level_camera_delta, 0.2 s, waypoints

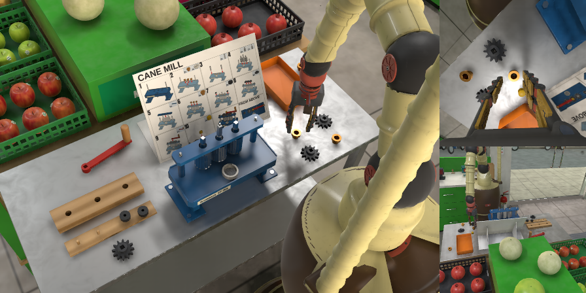R 299 1173 974, 0 100 -1, -100 0 10, 50. Base. Camera 1233, 3 80 60, 100 -3 0

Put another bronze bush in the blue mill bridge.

R499500500 B500500500
